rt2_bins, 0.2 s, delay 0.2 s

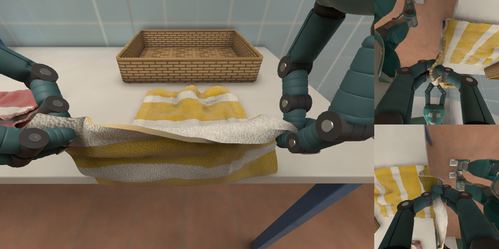R 298 -100 148, 2 0 -100, -100 0 -2, 0, tips 0 -4 142, 12 -2 141, -12 9 146. L 292 115 148, -1 -64 -77, 100 0 -1, 0, tips 0 6 142, 12 -6 145, -12 -9 145. Base. Head 0 42. Camera 192 0 247, 74 0 -67, 0 -100 0

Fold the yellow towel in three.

0 128 128 128 128 128 128 255 128 128 128 128 128 128 128 128 128 128 128 128 128 128 128 255 128 128 128 128 128 128 128 128 128 128 128 128 128 128
